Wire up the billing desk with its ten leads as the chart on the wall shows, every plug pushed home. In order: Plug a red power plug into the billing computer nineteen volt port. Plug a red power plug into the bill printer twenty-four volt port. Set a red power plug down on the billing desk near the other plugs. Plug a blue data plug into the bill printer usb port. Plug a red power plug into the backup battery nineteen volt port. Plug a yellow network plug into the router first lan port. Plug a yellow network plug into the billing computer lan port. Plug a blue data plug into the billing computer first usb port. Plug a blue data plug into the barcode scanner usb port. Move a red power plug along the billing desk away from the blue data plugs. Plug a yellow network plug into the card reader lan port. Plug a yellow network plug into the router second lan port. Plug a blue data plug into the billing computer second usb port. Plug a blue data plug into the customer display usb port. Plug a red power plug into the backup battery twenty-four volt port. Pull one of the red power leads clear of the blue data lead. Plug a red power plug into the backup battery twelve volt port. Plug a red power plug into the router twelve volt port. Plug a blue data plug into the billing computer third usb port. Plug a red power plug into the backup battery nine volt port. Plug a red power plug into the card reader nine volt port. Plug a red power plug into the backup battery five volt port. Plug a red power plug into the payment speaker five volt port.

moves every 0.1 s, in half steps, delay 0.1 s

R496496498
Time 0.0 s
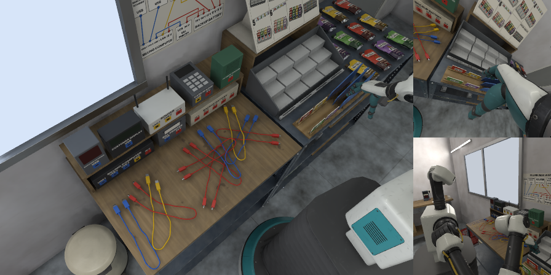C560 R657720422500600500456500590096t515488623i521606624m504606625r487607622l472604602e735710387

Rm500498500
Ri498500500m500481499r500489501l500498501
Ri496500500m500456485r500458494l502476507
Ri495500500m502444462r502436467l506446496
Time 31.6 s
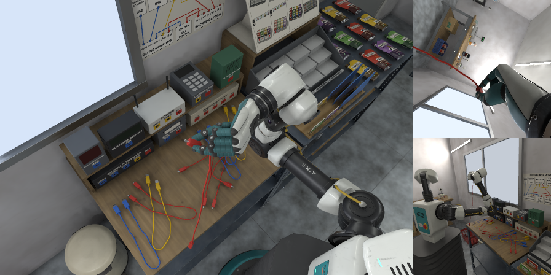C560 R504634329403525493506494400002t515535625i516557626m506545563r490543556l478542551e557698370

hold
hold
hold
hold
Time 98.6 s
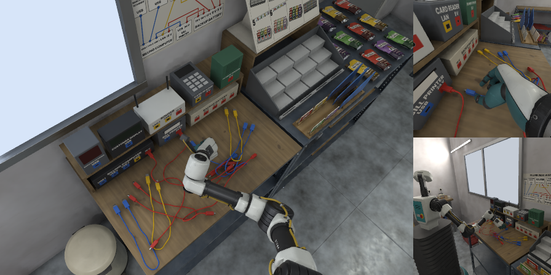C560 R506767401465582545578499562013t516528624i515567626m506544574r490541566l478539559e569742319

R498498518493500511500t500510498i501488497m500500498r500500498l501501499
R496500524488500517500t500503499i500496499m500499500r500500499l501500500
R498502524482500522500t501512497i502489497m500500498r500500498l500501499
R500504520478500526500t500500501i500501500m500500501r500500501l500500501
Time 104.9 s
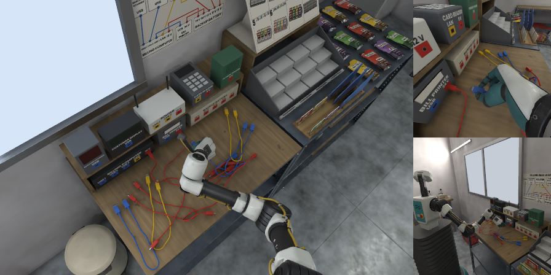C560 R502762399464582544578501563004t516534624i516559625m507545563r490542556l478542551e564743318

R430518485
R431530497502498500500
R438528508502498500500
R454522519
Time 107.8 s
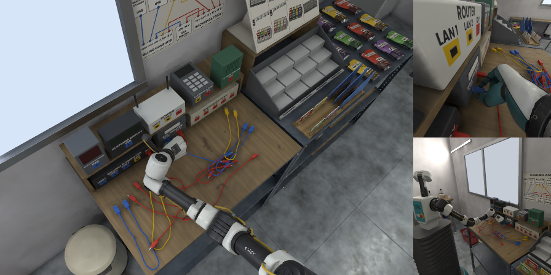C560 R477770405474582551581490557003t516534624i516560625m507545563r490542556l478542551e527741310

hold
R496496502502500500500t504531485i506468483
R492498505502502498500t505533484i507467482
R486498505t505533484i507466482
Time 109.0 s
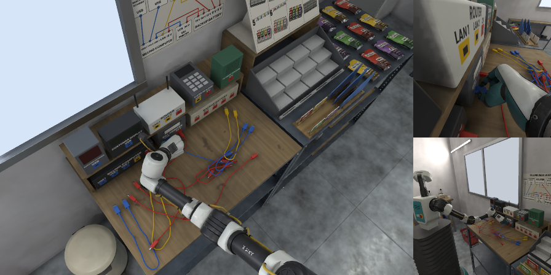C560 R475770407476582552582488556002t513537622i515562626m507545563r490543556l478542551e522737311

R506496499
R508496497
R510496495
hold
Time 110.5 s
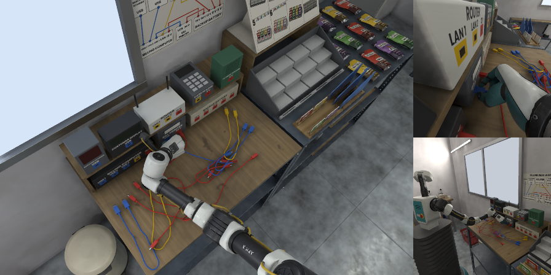C560 R476770407475582552581489557003t513535623i515561626m507545563r490543556l478542551e525739311

Rt500497500i500504500
Rt500493500i500507500m500500502r500499501l500499501
Rt501491500i499507499m500500504r500500503l501498504
Rt502493501i500504500m500499504r500498506l500499503
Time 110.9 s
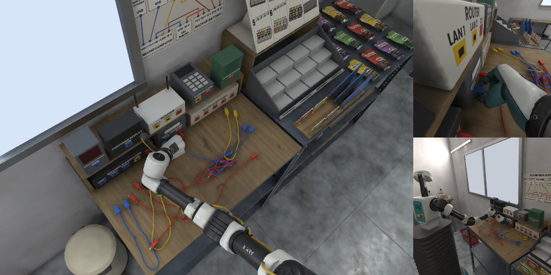C560 R476770407475582552582489557009t513531623i516565626m507545563r490543556l478542551e525739311

Rt502497501i500501500m500498508r500499503l501498505
R505488493m499499507r500497504l500500503
R514474483r500498504l500500503
R523458466502498500500l500500502
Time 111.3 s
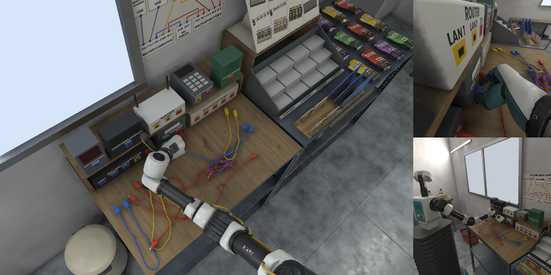C560 R477769406475582552582489557016t515525624i515569626m506543572r490540562l478540556e527740310

R527450443500496500500m500500502
R525452429500488500500r500501502l501500501
R521462426500476500500l501500501
R515472428498466502500
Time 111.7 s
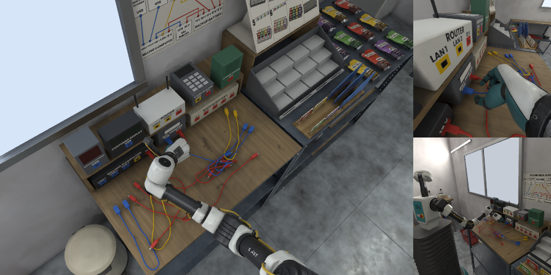C560 R482760395472581551578488561016t515525624i516569626m506543574r490540565l478540558e539748307

R511478431498460502500
R507482433498458500500l500499501
R503486433498458500500
R499486432496460502500
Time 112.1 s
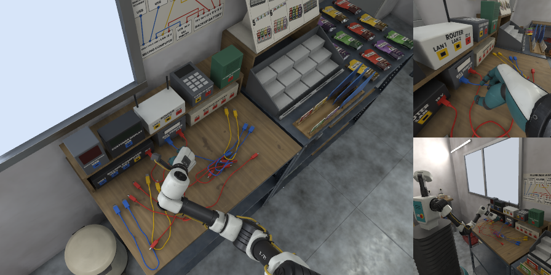C560 R483757383460582542561490578016t515525624i516569626m506543574r490540566l479540559e551752306

R499486428496460502500
R497488426498460500500
R497490424498460500500
R493492424496460502500
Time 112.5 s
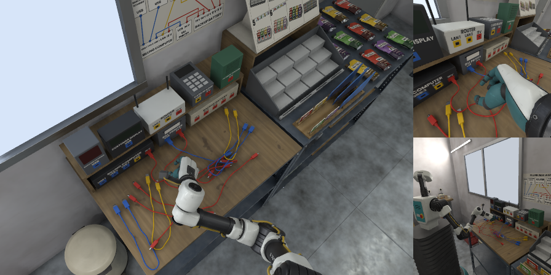C560 R483754366449582526534491594016t515525624i516569626m506543574r490540566l478539560e568753303

R493492424496460502500
R491492425498460500500
R489494427498460500500
R487496427496460500500
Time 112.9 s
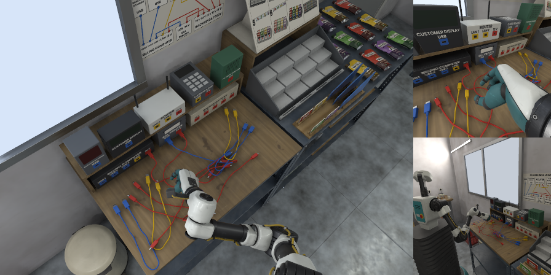C560 R481753350443582510507493600016t515525624i516569626m506543574r490540566l478539560e577753301

R487498429496460500500
R487500433498460500500
R488502437498460500500
R486502439496460500500
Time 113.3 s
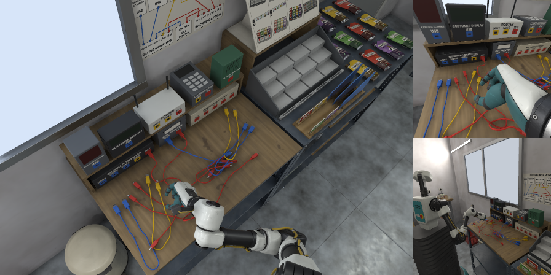C560 R479754336443582492479495598016t515525624i516569626m506543574r490540566l478539560e584752300

R484502443496460498500
R485504449498460498500
R485506453498460498500
R488508459498460500500
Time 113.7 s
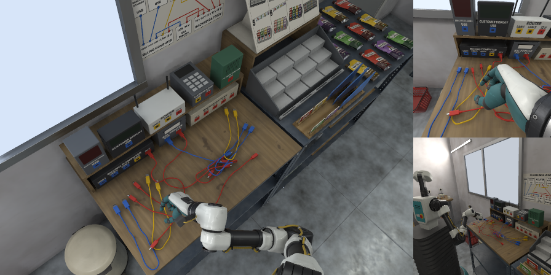C560 R477755324449582475452497588016t515525624i516569626m506543574r490540566l478539560e588748304

R489510465498460500500
R489514469498460498500
R489516475498464498500
R490520479498470498500
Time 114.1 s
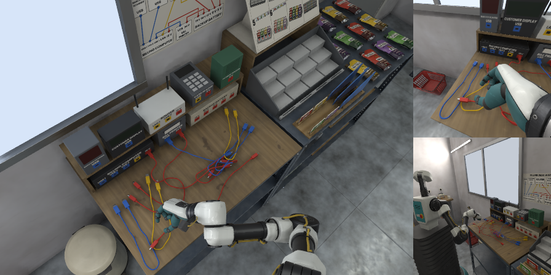C560 R475758317458582461430498571016t515525624i516569626m506543574r490540566l478539560e591741312

R492530483498478498500
R492534485498484500500
R495532490
R498522496
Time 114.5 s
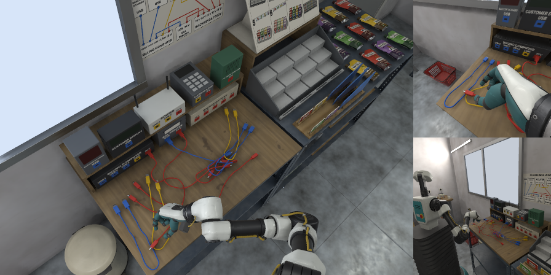C560 R474763314465582454421500561016t515525624i516569626m506543574r490540566l478539560e590743310

R500514498
R500508498
hold
hold
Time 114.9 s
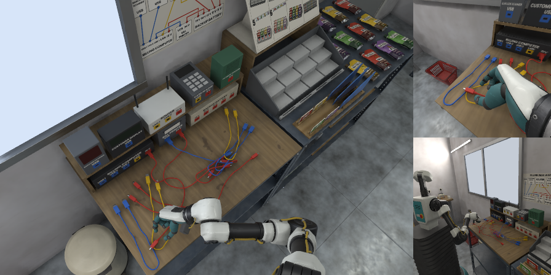C560 R474767313465581454420499560016t515525624i516569626m506543574r490540566l478539560e589746307

hold
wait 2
R491500493t500502500i500496499
R484504485500502498500t500507499i500492498m500500498r500500499l501500499
R480508478500504498500t500503499i500496499m500501500r500500499l501500500
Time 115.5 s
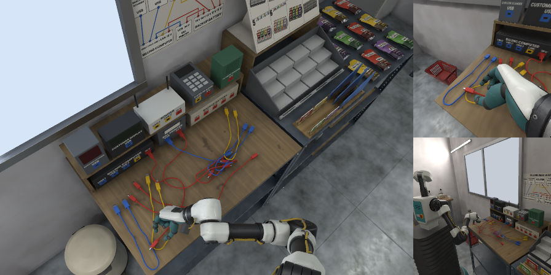C560 R473768313465582454420499560014t515526624i516567625m506543574r490540566l478539560e586749303

R478510476502504498500t501507498i501493498m500500498r500500498l500500498
R480514478502504500500t500498501i499503501m500500501r500500501l500500501
R484518483t500497501m500500501r500500501l500500501
R491520489500502498500
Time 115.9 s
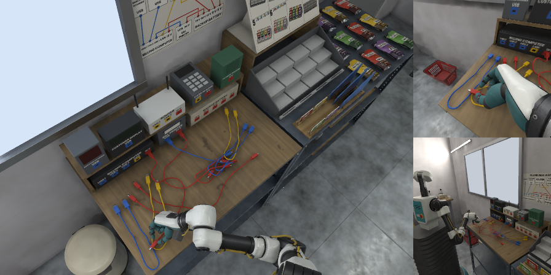C560 R469770309464582456422500563008t515530624i516563625m506543573r490540565l479539559e579758290

R495520494
R498514496
R500510498
R500504498
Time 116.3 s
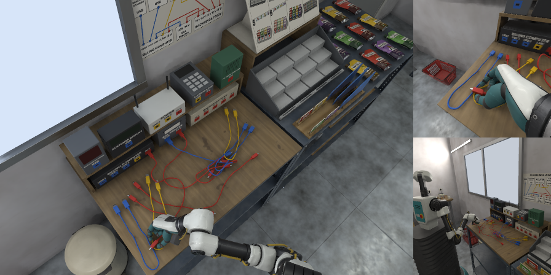C560 R469774308465582456422500563013t515527624i515566625m506543574r490540566l479539560e577759286

hold
hold
hold
Rt500505500i501495500
hold
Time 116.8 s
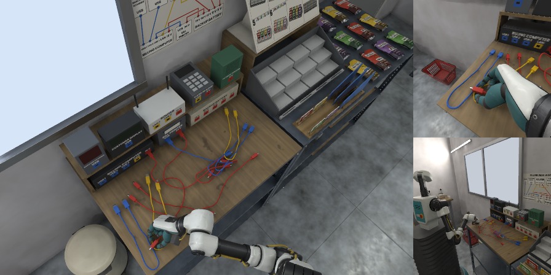C560 R469775308465582456422500563012t515528624i515566625m506543574r490540566l479539560e577759286

Rt500505500i501495500
Rt500504500i500495500
Rt500504500i500495500
Rt500504500i500495500
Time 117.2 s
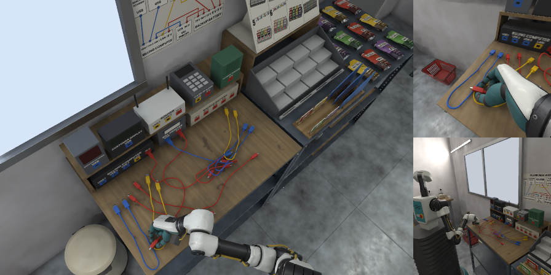C560 R469775308465582456422500563004t515533624i516560626m506543574r490540566l479539560e577759286

Rt500504499i501495499
Rt501515495i503484494m500500498r500500498l500500498
Rt503525490i505474488m500500497r500500497l501500497
Rt503528489i505472487m500500497
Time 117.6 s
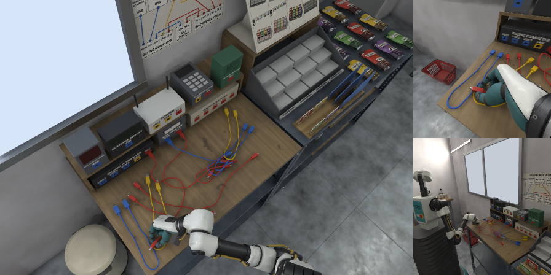C560 R469775308465582456422500563000t515535624i516557626m506544573r490540565l479539558e577759286

Rm500500497r500500497l501501497
Rm500500497r500500497
Rm500500497l500500498
Rt503527488m500500497r500500497l500500498
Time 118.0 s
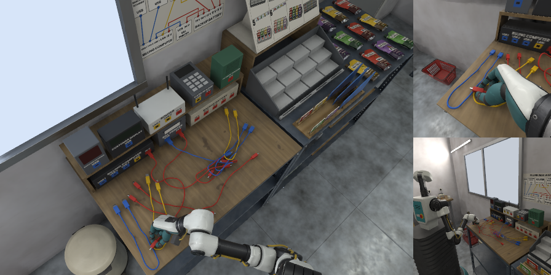C560 R469775308464582456422500563000t515535624i516557626m506544570r490540561l479540555e577759286

hold
Rm500500497r500501497l500501498
hold
hold
R498500498t504526489m500500497r500501498l500501498
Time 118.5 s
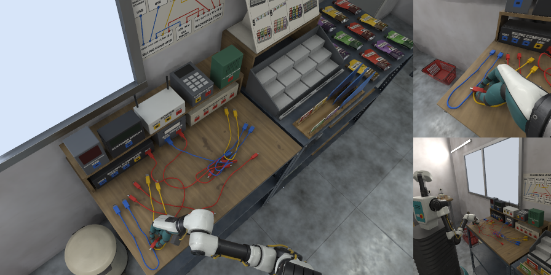C560 R469775308464582456422500563000t514536624i516557626m506544566r490541558l478540553e577759286

hold
hold
Rm500501499r499501499
hold
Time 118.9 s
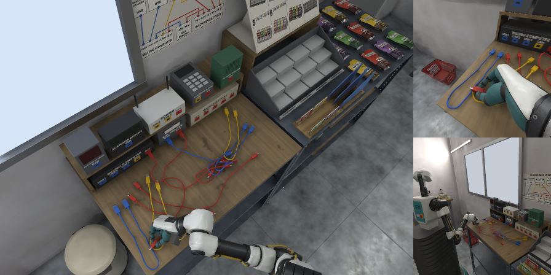C560 R469775308464582456422500563000t515536624i516557626m507545563r490542556l478541551e577759286

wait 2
R500482498501500494500
R498462498501502488500
R498442500500508482500
R502436504502512478500
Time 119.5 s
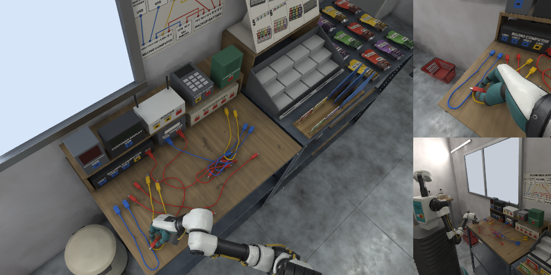C560 R469771308468584456423504564000t515536624i516557626m507545563r490542556l478541551e572760287

R511442511504520478500
R520454520504526478500
R529468527504532480500
R531478533506534481500
